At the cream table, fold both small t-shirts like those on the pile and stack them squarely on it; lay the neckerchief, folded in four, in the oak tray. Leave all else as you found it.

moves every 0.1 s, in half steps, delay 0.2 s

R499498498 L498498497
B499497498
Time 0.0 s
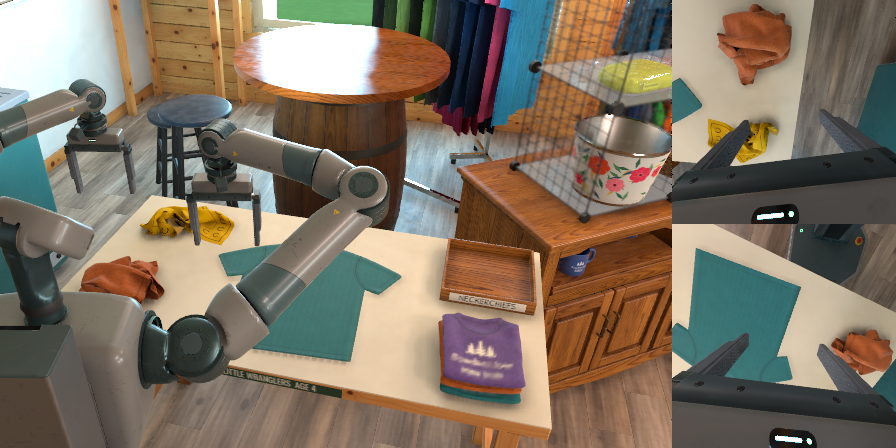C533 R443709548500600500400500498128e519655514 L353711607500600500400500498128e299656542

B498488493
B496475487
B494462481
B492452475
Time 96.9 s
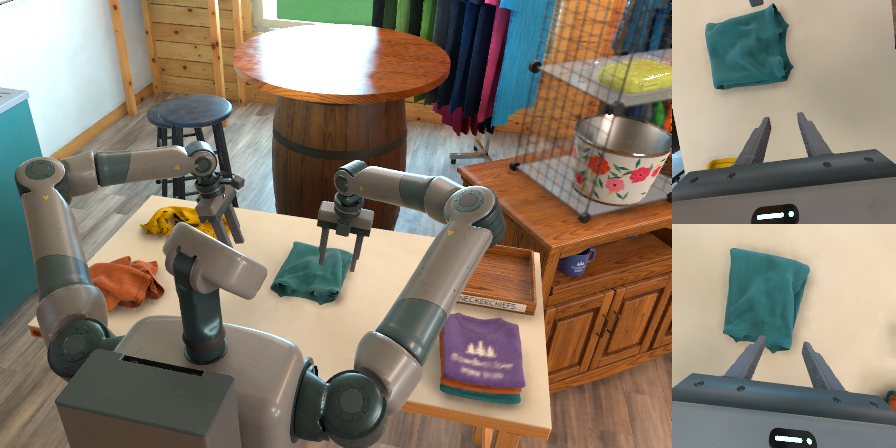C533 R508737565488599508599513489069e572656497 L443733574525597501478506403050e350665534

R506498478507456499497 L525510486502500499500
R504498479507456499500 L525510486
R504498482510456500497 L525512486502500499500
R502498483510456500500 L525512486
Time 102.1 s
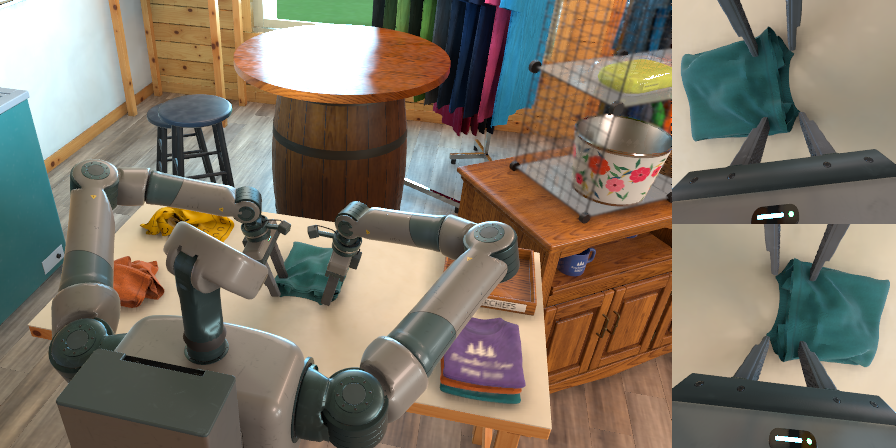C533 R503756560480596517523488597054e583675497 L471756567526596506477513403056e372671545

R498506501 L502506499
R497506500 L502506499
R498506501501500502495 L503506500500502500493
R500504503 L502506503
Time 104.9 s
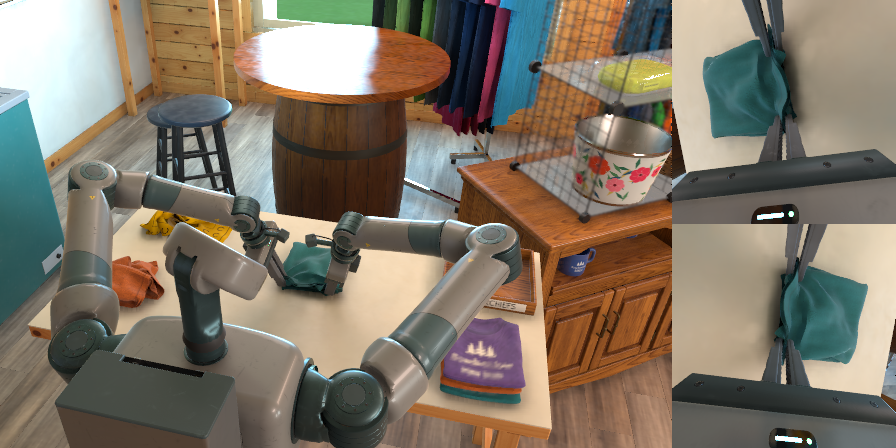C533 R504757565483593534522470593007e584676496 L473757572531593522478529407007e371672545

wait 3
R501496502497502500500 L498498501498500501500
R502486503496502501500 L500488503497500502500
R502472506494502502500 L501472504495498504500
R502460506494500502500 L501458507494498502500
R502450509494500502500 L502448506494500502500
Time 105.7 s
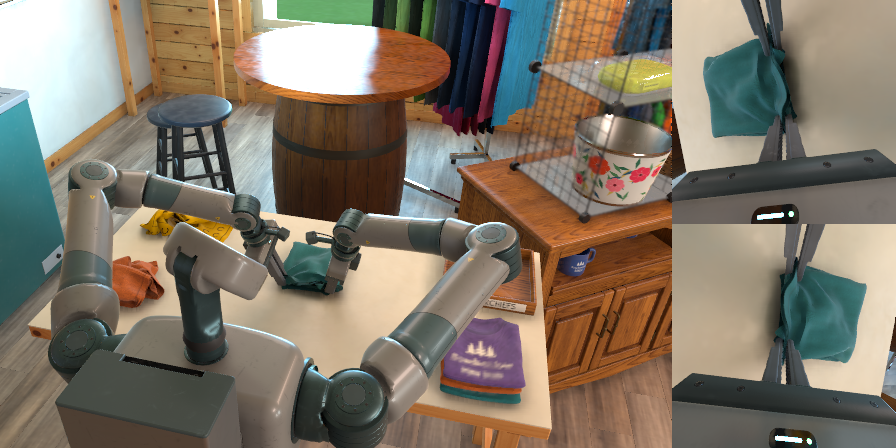C533 R504756565483593532522472593007e584675496 L473756573530593521477528407006e371671545

R501448512493500501500 L502446509494500502500
R503448513493500501500 L504448512494500502500
R503450518493500501500 L502450516492500503500
R505452519493500501500 L505450519491500502500
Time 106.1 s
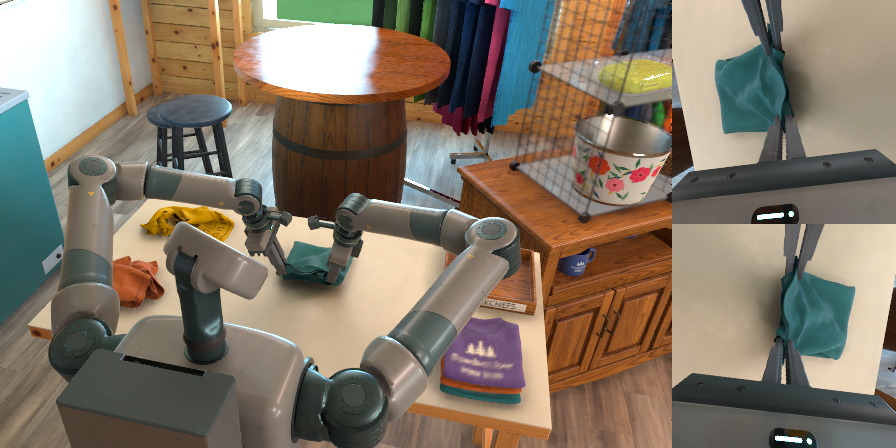C533 R504748567482594528523476594007e583672496 L473748575529594517478524406006e372668544

R506452521491500502500 L503450520491500502500
R504452522492500503500 L506452524493500501500
R506454524494500502500 L506454524494500502500e526486500
R506460521496500501500e480486510 L506462521494500502500
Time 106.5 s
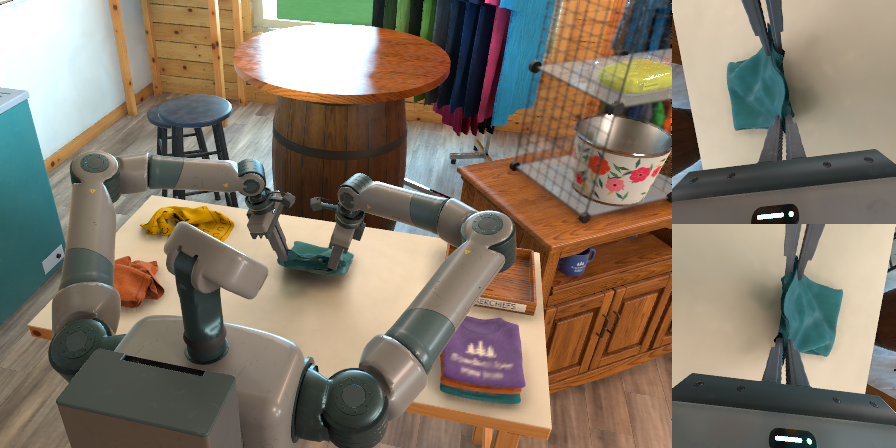C533 R505740571481595523523481596007e581669497 L474740578528595512478519404006e374666544

R503468518496500501500 L505470516
L502482509
R500492503
hold
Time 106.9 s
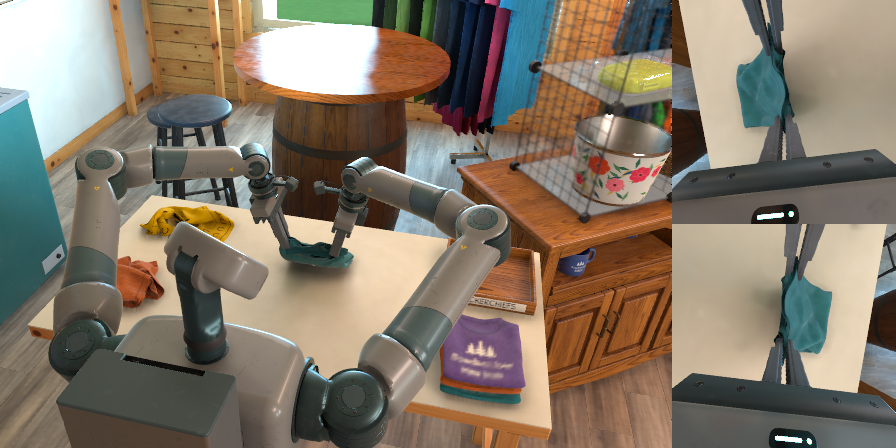C533 R506733575480596520523485596007e578667498 L475733582527596509477515404006e378663544

hold
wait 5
R500480500498500501500 L500482500498500501500
R501460502496500501500 L501462502496500501500
R501434504493500501500 L502434503491500502500
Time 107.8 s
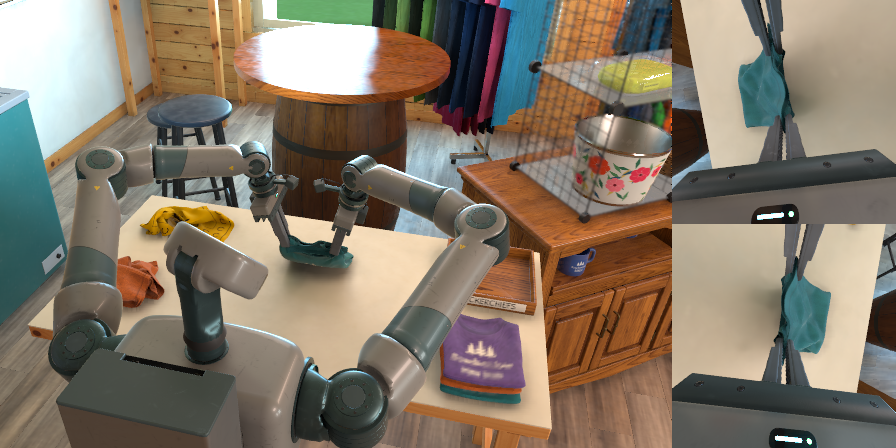C533 R506733575480596520523485596007e577666499 L475733582527596509477516404006e378663544

R501418502491500502500 L500416503490500503500
R498408501491500502500 L500406503490502503500
R499406498490500503500 L500406500490502503500
R497408492490500503500 L499410493490500503500
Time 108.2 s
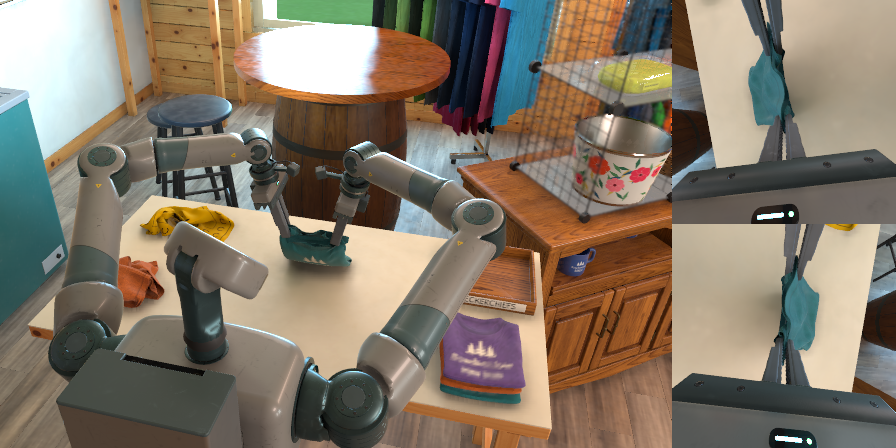C533 R506724576479596516523489597007e575663499 L475724583526596505477511403006e381660543

R496410485491500502500 L496410485491500502500e527462486
R493414465493500501500e480456490 L491412466492500503500
R487414447493500501500 L487412447494500502500
R483426429493500501500 L483426429494500502500
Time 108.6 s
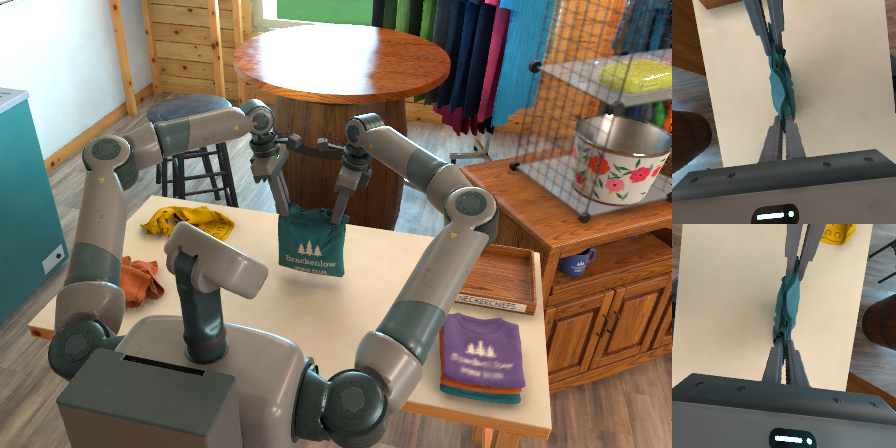C533 R506708575477597510523495597007e570657499 L475708583524597499477505403006e385654541

R481442423 L481444423494500502500
R482464421496500501500 L480464422496500501500
R482478421 L482478421
R479486415 L481484416
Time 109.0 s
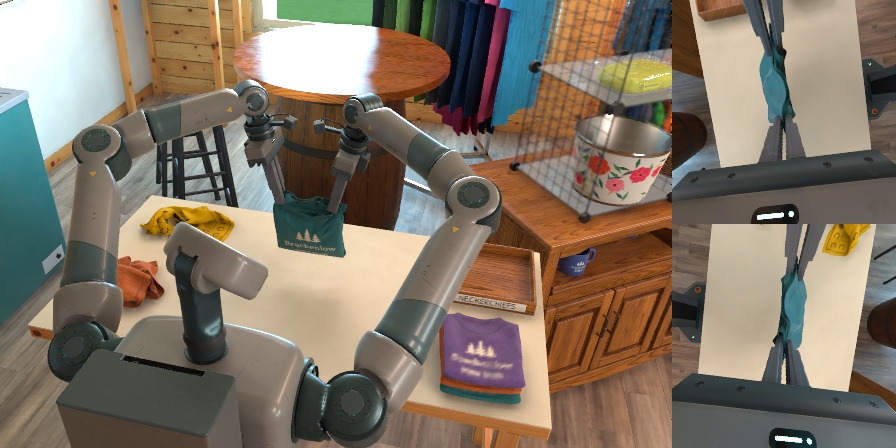C533 R504695565477597507523498597007e570649495 L473695572524597496477501403006e383646537

R479488410e526482465 L479488410e458482479
R476490404 L476490404e457480477
R478492403 L475492403e459482476
R479494415 L479494415e465488481
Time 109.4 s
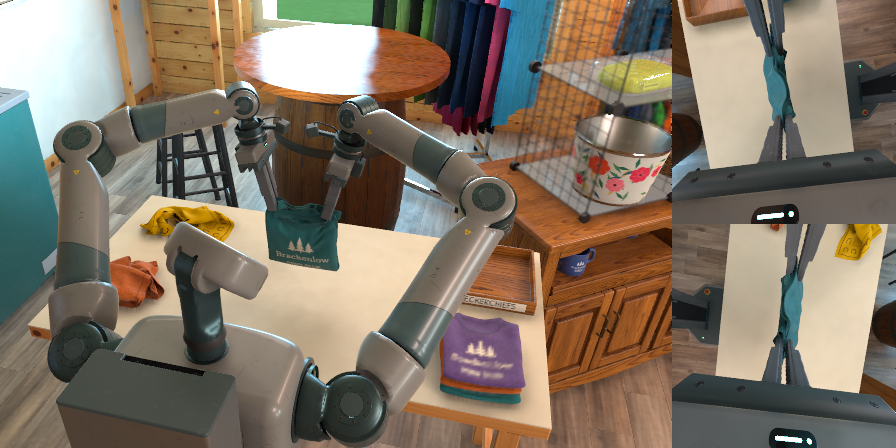C533 R500692551477597506524499597007e575646489 L469691558523597495477501403006e375643533

R485498431 L483496432e476492486
R491498459 L491498459
hold
hold
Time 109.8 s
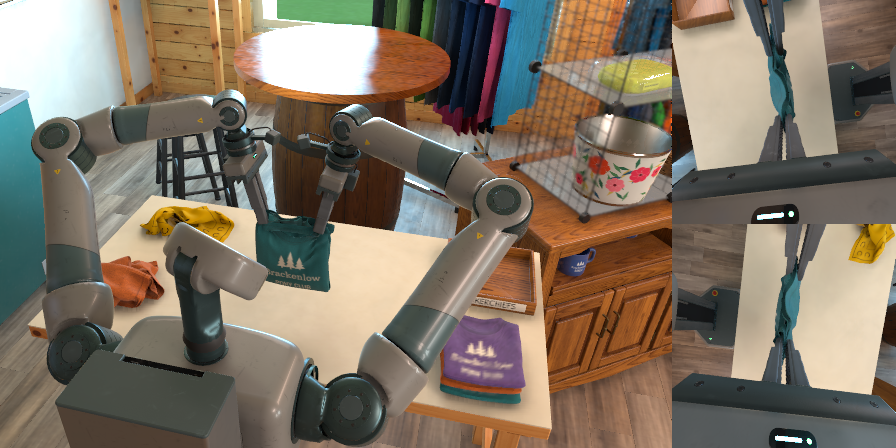C533 R497691536477597507524499597007e579642482 L466691543523597495477501403006e368640529

hold
hold
hold
hold
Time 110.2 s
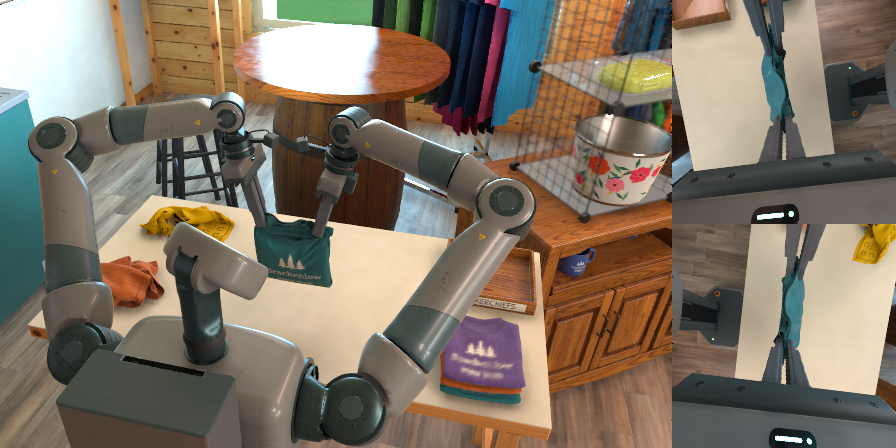C533 R496691534477597506524500597007e580642481 L465691541523597495477500403006e367639528

hold
hold
B500498500
B499491500
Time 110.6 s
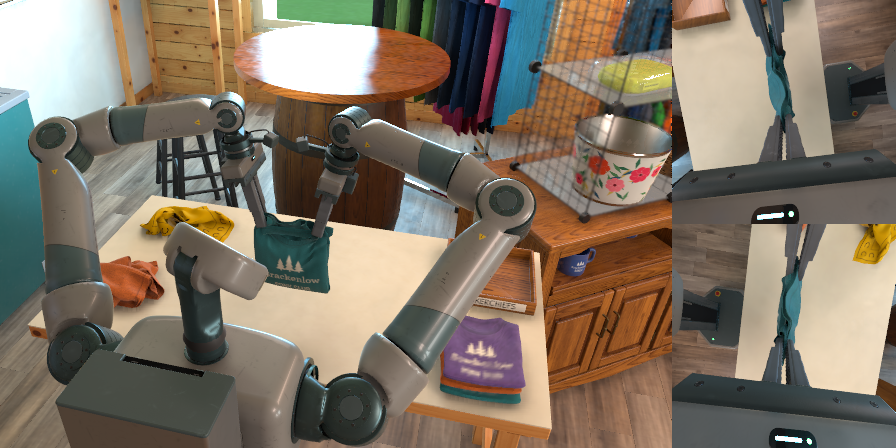C533 R496691534477597506523500597007e580642481 L465691541523597495477500403006e367639528

R500498497 B498482500
B496472500
B495464500
B495456500
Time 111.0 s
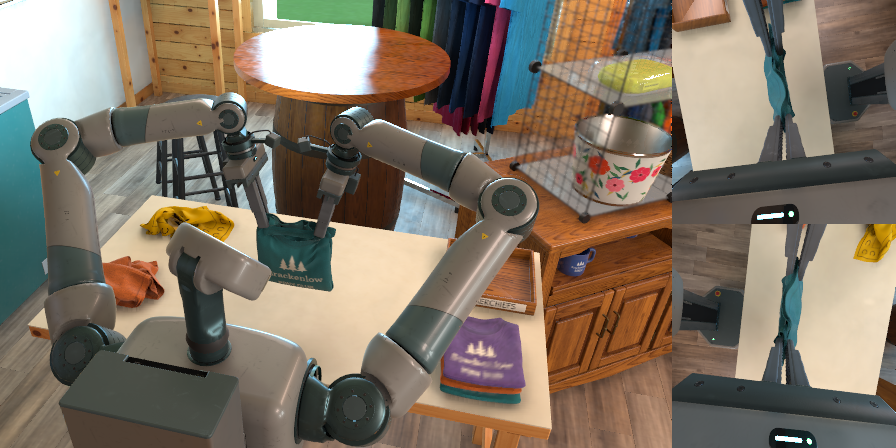C533 R499691533477597506523500597007e583642480 L468691540524597494477500403006e371639527

B494449500
B493442500
B492437500
B492433500
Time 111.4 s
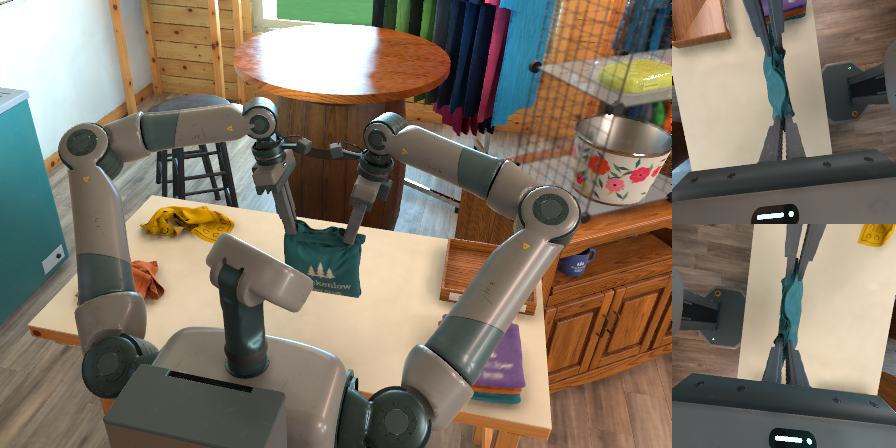C533 R516691526477597506523500597007e600642474 L485691534524597494477500403006e388639521

B492431500
B492429499
B491429499
B491429500
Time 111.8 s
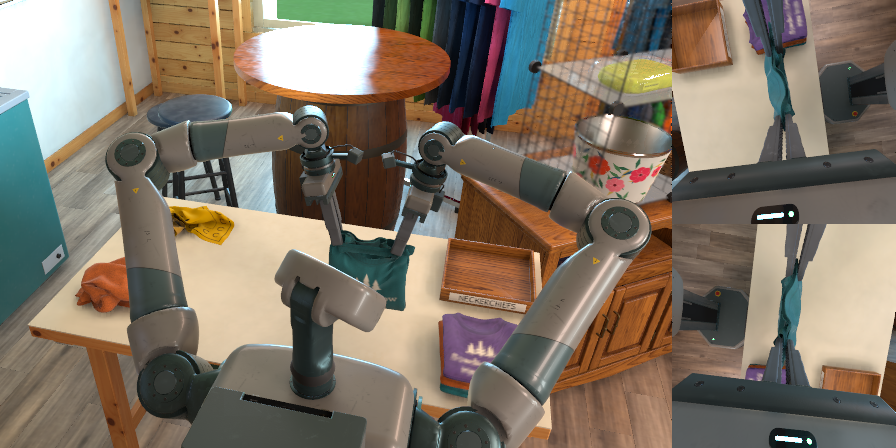C533 R542691517477597506523500597007e626642465 L511691524523597495477500403006e414639512

B492431500
B492434500
B492439500
B493445500
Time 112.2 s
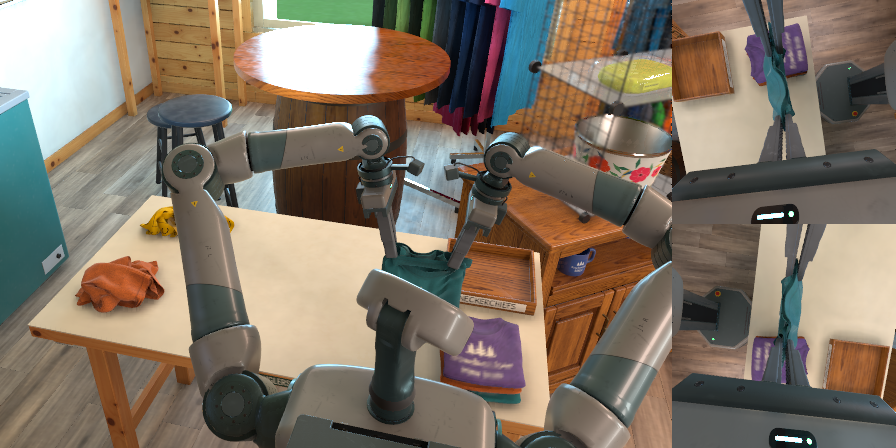C533 R571691506477597506524500597007e654642454 L540691514523597495477500403006e442639502

B494452500
B495459500
B496466500
B497475500
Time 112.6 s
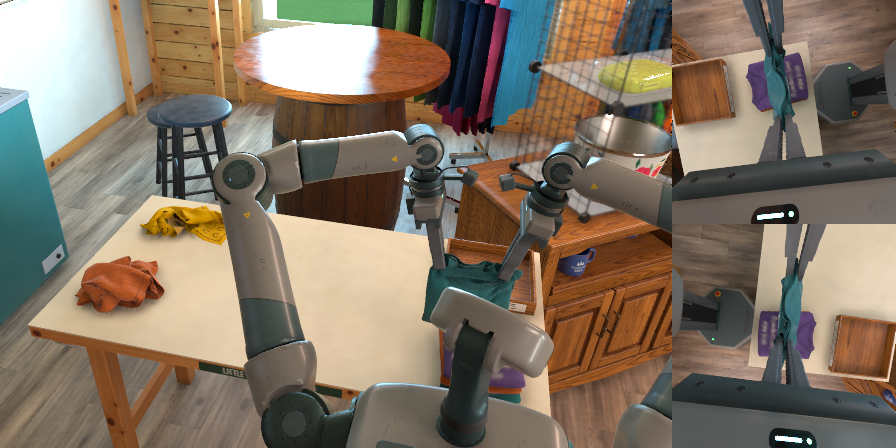C533 R594691498476597506524500597007e677642446 L563691506523597495477500403006e464639493

B498484500
hold
hold
hold
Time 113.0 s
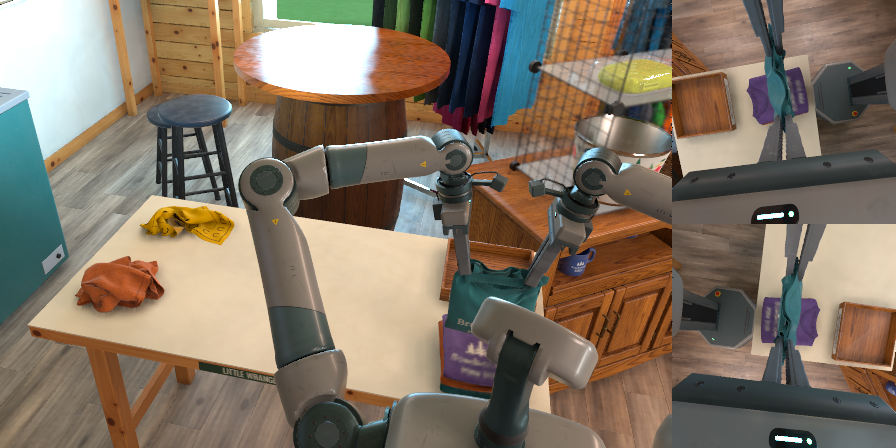C533 R605691494476597506524500597007e687642442 L574691502523597495477500403006e475639489

B500499500
hold
hold
hold
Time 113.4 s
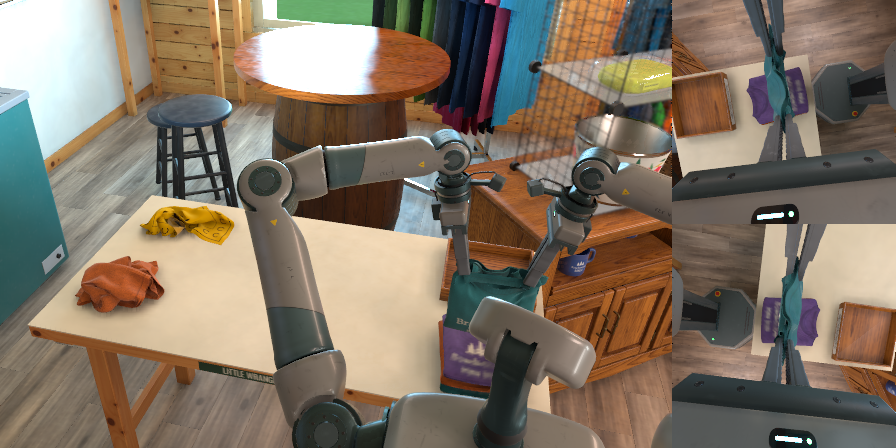C533 R604691494477597506524500597007e688642442 L573691502523597494477500403006e475639489

hold
hold
R496502485500498500500 L495502481500498500500
R494506469500496500500 L493508462500496500500
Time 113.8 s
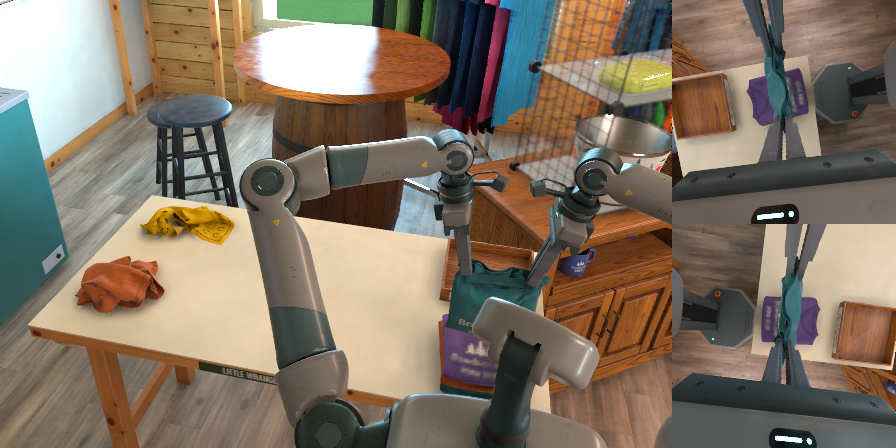C533 R605691494477597506524500597007e688642442 L574691502523597494477500403006e476639489

R491514449500494500500 L488514439500494500500
R488520439500492500500 L484520427500492500500
R487526437500490500500 L484526427500490500500
R489530443498490501500 L485530435497490500500e479494486
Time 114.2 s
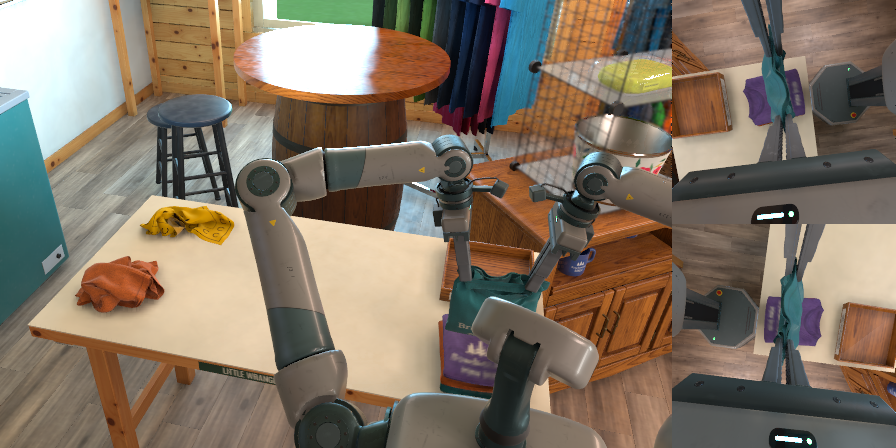C533 R604692490476597505522500598007e689642441 L573692497523597495479500402006e474639488

R492534451496492501500 L488534446
R494538456 L493538455494498499500
R494538466493498501500e507512502 L495538464493500501500
R496536478493500501500 L496538478491500502500
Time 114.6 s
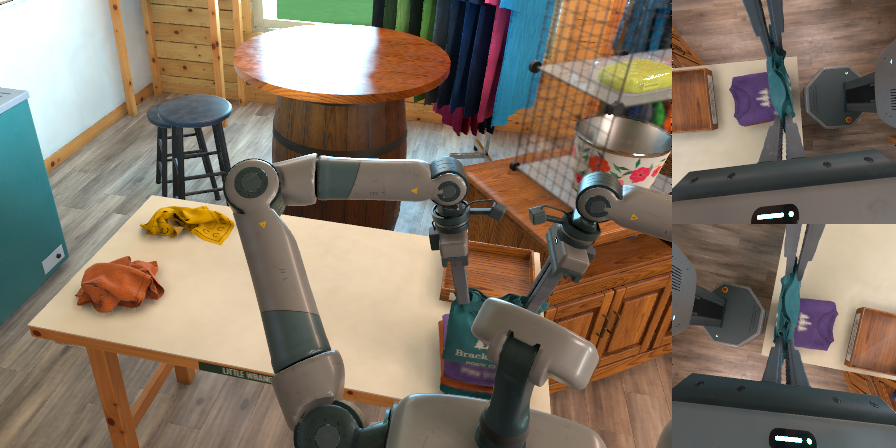C533 R602697480476597504516500599007e692644439 L570697485524597496484500401006e469637485

R499530496488500501500 L499530496490500503500
R503526513487500503500 L501526514487500503500
R506520531487500503500 L505520532487500503500
R507518542487500503500 L505518542486500501500
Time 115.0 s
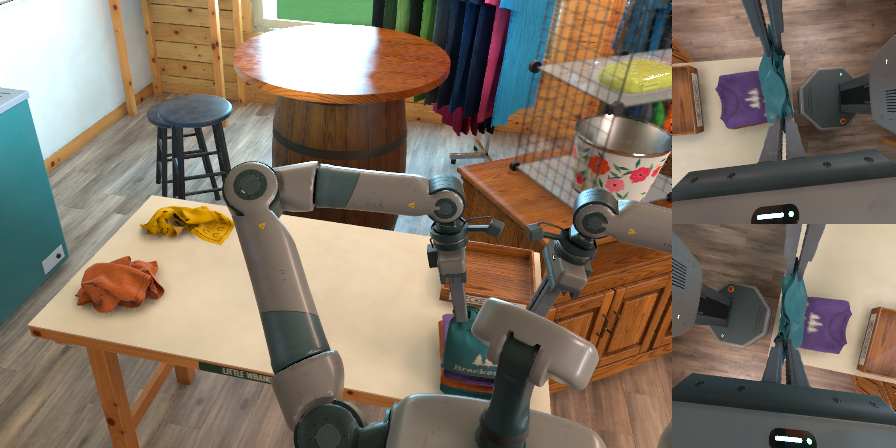C533 R601704476476597500516504599007e693646440 L569704481523597492484496401006e469640487

R506518546486500501500 L507516545486500501500
R507518545484500502500 L507518545486500501500
R506520544484500502500 L507522545485500504500
R507522542487500503500 L506524544485500504500e525528526
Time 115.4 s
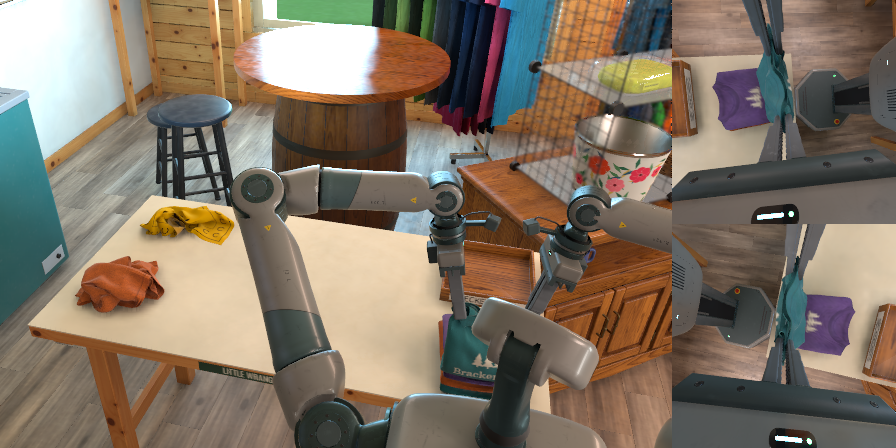C533 R602708483474596491516513598007e692651445 L570708488522596483485487402006e471646492

R506526541487500503500 L506524541485500504500
R506526541487500503500 L506524541487500503500
R505526539484500502500 L507526538486500501500
R505528539484500502500e474528535 L507528538486500501500
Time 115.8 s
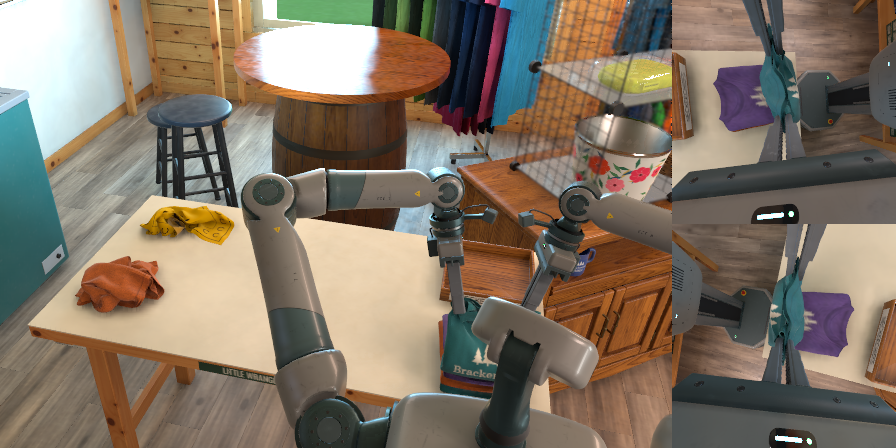C533 R603712491473595482515523596007e689656451 L572712496520594474485477404006e475651496

R507530538486500501500 L505530539484500502500
R505532536486500501500 L505532536487500503500
R506532534487500503500 L504534535487500503500
R506534534487500503500 L506536534487500503500
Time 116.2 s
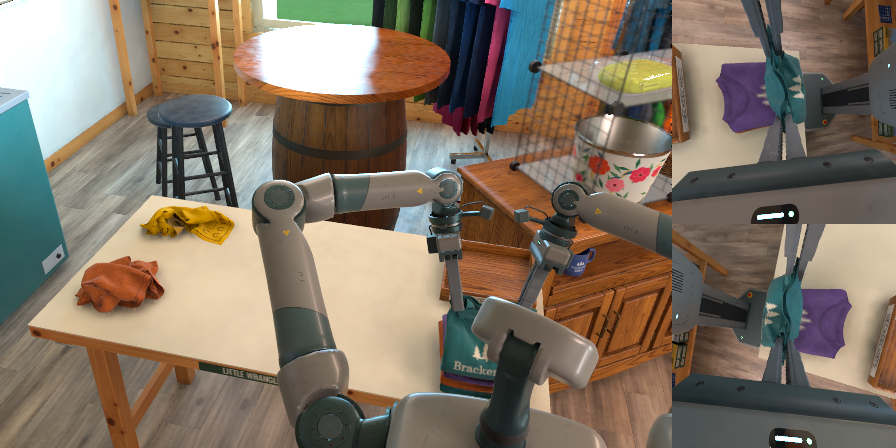C533 R604717498471592473515532594007e685661457 L573717503520592466485468406006e479657500

R506536534488500501500 L506536534487500503500
R505538532487500500500 L506536531487500503500
R505538529486500501500 L505538529487500503500
R505540529487500503500 L505538529487498503500
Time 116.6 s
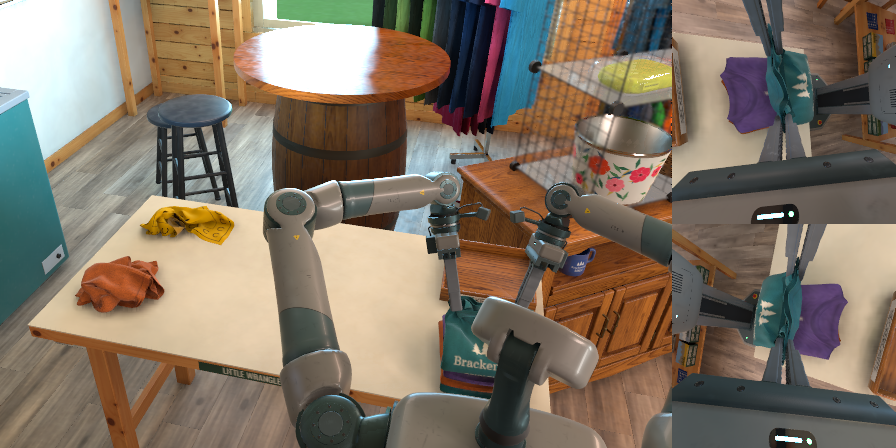C533 R605723505470589465514540590006e681667463 L574723510518589458485460410006e484664504

R505540529487500503500 L505542529487500503500
R504542528487500503500 L505542526487500503500
R503542523486500501500 L503542523487500503500e537538515
R503542520488500501500 L503542520488500501500
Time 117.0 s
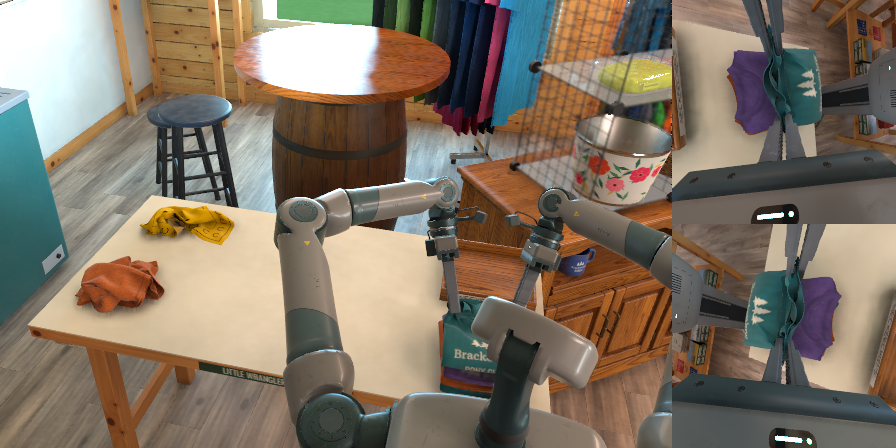C533 R606730510469585458513548587006e676674468 L575730515517585450486452413006e489671507

R504540515490500500500 L502540516491500502500
R504538512493500501500 L501538512493500501500
R502532506 L501530507494500502500
R501524504497500500500 L501524504
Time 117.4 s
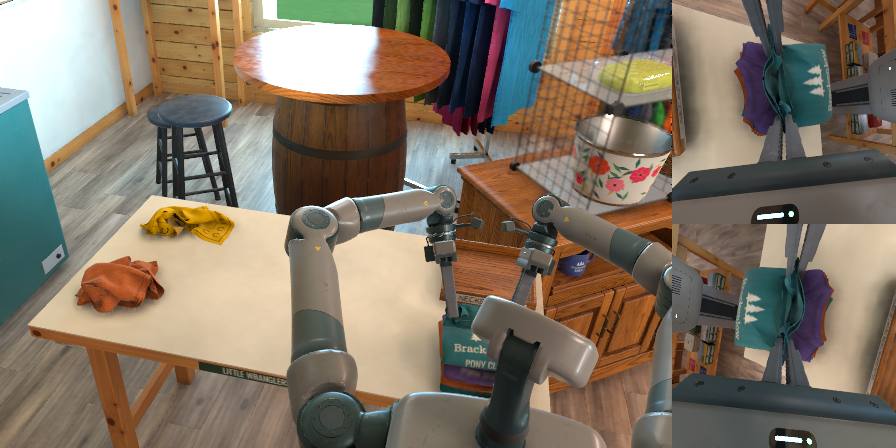C533 R607738515468581451513555583006e670681473 L575738520516581444487445417006e494677510

hold
L500516500
R499512498500500500500
L499512498
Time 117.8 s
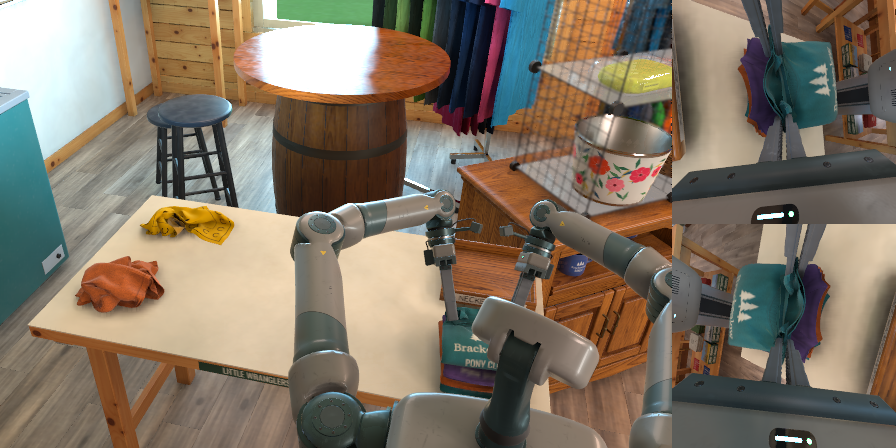C533 R607741516468579449513557581007e668684475 L576741521515579441487442419007e497681511

hold
hold
hold
R501498502 L500502500
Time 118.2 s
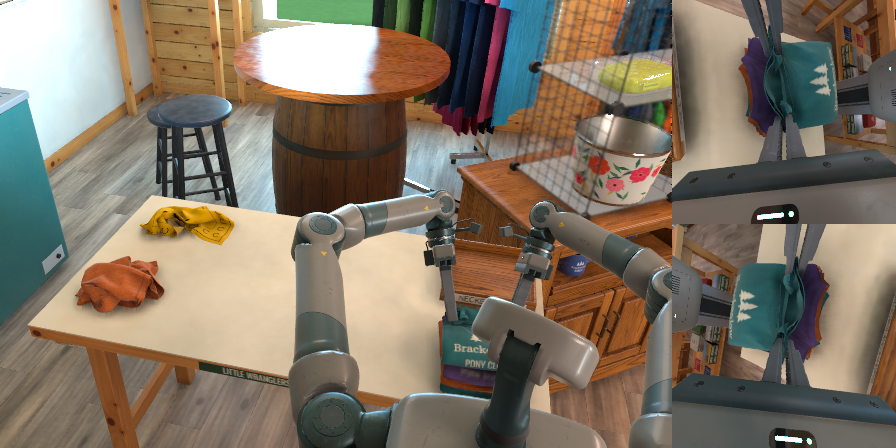C533 R607742516467579448513558581007e667685475 L576742521515579441487442420007e497681511

R501490504504500499500 L501494504
R502488509507500499500 L503494508507500499500
R503492510512500499500 L503496510512500499500
R504496512513500497500 L503498510516500498500
R503498510516500498507e506482495 L501500512518500497507
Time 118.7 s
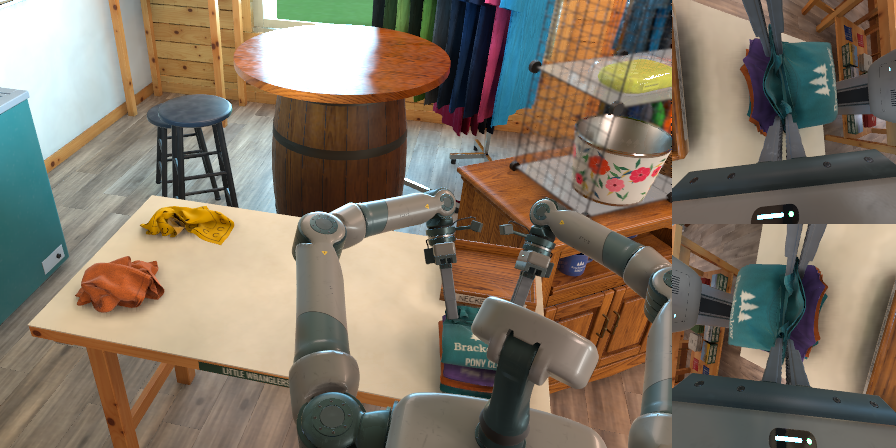C533 R608741517468580450513556582007e667684475 L576741522515580442487443419006e497681511

R501498512518500497500 L501500512519500498500
R502498509519500498512 L501500512519500498519
R503496510518500497500 L501500514520500497500
R503500513518500497500 L502502516519498495500
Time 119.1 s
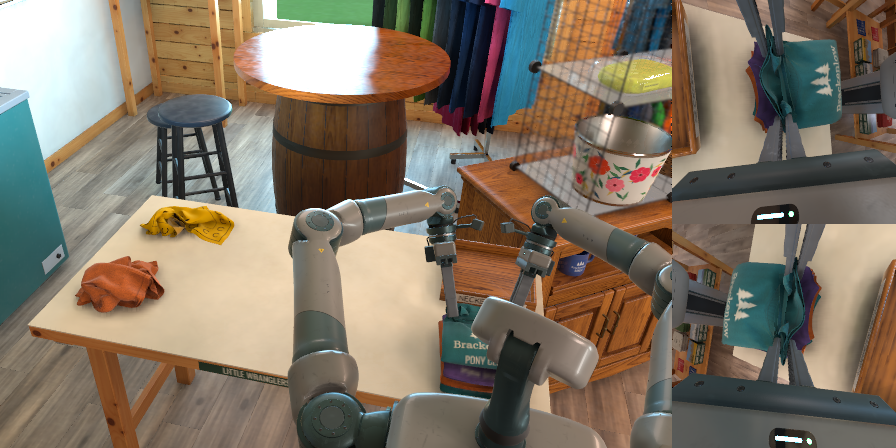C533 R608740519469585457513549586025e669681473 L576740524516585449486451414006e495678510

R502500516516500498500 L502502519518498497500
R501500517513500497500 L503502518514500499506
R504500522514502499500 L504500522514500499500e506488498
R506500528516500498500 L506500528516500498500
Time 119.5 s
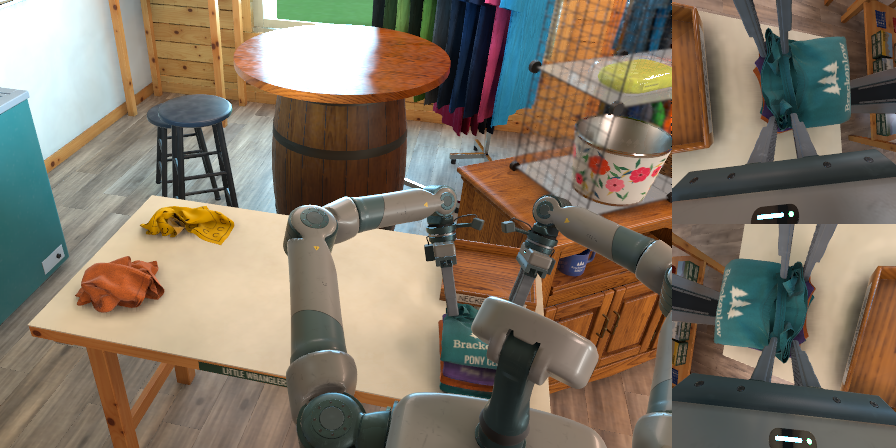C533 R608741522471589466514539591026e672678471 L577741527518589458486460409027e493676509

R507500532516500498500 L505500532518500497500
R506500534516500498500 L504500535518500497500
R506500534516500498500 L504498535518500497500
R507498532516500498503 L504498535516500498500
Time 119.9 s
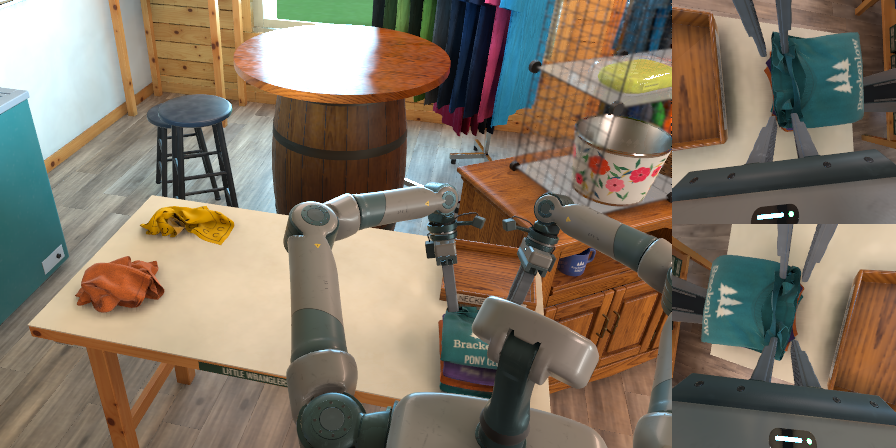C533 R610741527472592474515531594026e672677471 L578741532519592466485469406027e493674509

R509496531516500498500 L502496532516500498500
R509492531514500499500 L499492531514500499503
R512480529513500497500 L495478529513500497500
R516462523513500497503 L492464526513500497500
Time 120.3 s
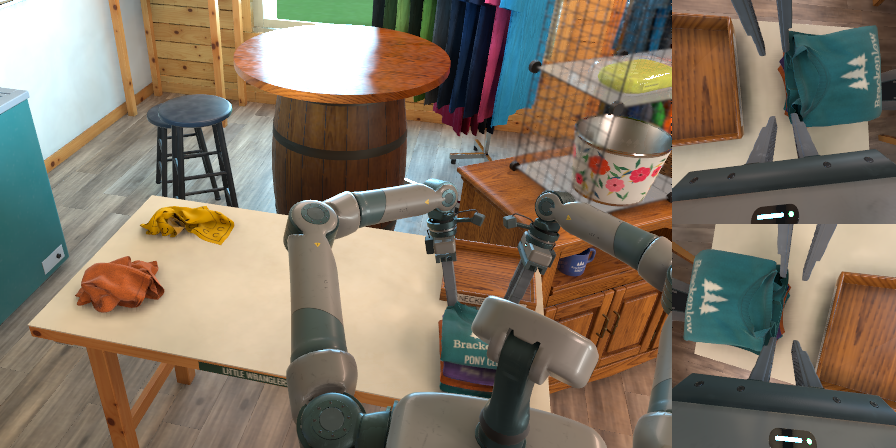C533 R611741533473595483515522596029e672676471 L578741538520595475485478404027e493673509

R517448512516500498500 L486450518515502496500
R519438498516498498503 L482440506516504498505
R518432481516494498500 L479430489516506498500
R515424468516492498503e535452463 L478424474516508498503e462450474
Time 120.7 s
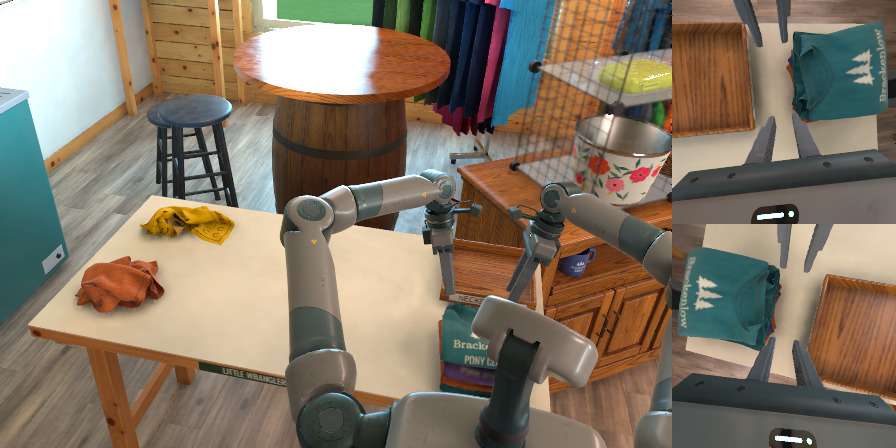C533 R613735537474596491515514598035e673673470 L577735543522596483484486402035e491669507

R515416451516490498500 L471414456518508497500
R513410439516492498500 L468408446516508498500
R511416436514492499500 L469416443513506497500
R508432445510494500500 L476434450509506498500
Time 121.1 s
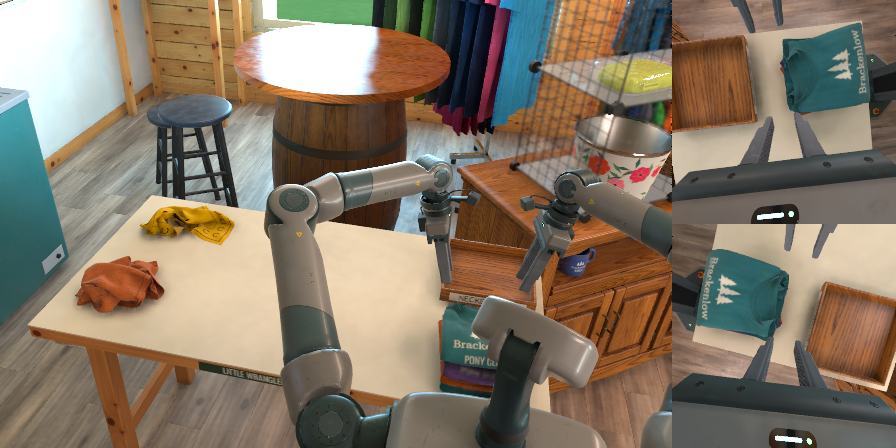C533 R616721532476597499510503599038e679665463 L572722538523597492479497402038e484661503

R506460465 L485462468504504499500
L493482485
R499496496500500500500
hold
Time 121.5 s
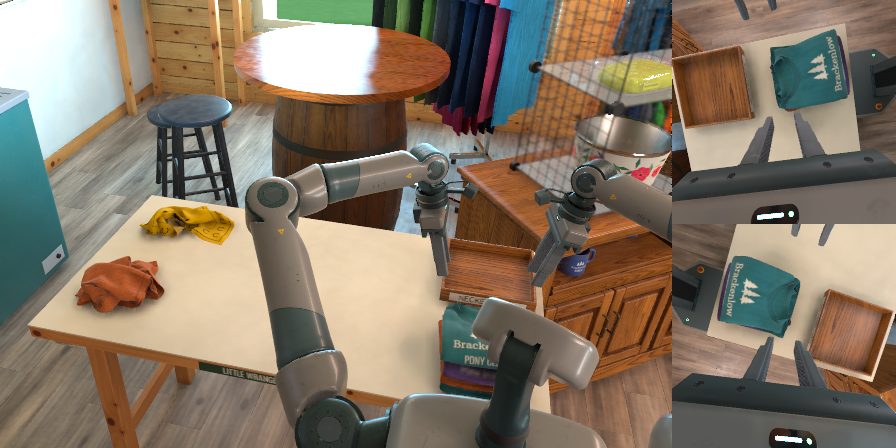C533 R618710523476597505507497600038e686658454 L568711531524597497476503403038e475654498

hold
hold
hold
R492504476498500501503 L500504474499498498503
